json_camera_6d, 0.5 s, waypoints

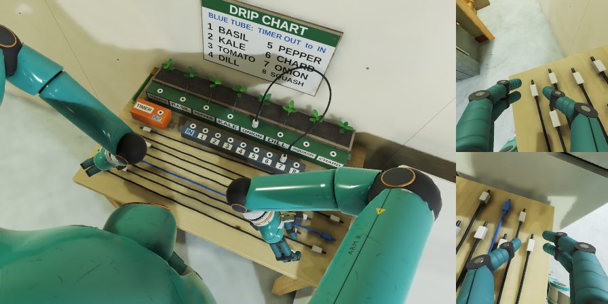R 164 234 771, 56 62 55, -14 73 -67, 34, tips 0 -26 146, 12 25 146, -12 25 147. L -367 23 862, -63 13 77, 60 -54 59, 34, tips 0 26 145, 12 -25 147, -12 -25 146. Base. Camera 1567, 3 -48 -88
{"right": {"position": [0.164, 0.234, 0.771], "rotation": [0.813, -0.299, -0.500, -0.144, 0.729, -0.669], "gripper": 0.034, "thumb": [0.000, -0.026, 0.146], "index": [0.012, 0.025, 0.146], "middle": [-0.012, 0.025, 0.147]}, "left": {"position": [-0.367, 0.023, 0.862], "rotation": [-0.490, -0.832, -0.261, 0.603, -0.539, 0.588], "gripper": 0.034, "thumb": [0.000, 0.026, 0.145], "index": [0.012, -0.025, 0.147], "middle": [-0.012, -0.025, 0.146]}, "base": [0.000, 0.000, 0.000]}

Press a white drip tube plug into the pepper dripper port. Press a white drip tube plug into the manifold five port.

{"right": {"position": [0.164, 0.246, 0.789], "rotation": [0.784, -0.374, -0.495, -0.118, 0.694, -0.711], "gripper": 0.034, "thumb": [0.000, -0.026, 0.146], "index": [0.012, 0.025, 0.146], "middle": [-0.012, 0.025, 0.147]}, "left": {"position": [-0.374, 0.034, 0.884], "rotation": [-0.425, -0.856, -0.296, 0.601, -0.511, 0.615], "gripper": 0.033, "thumb": [0.000, 0.025, 0.145], "index": [0.012, -0.024, 0.146], "middle": [-0.012, -0.025, 0.146]}, "base": [0.000, 0.000, 0.000]}
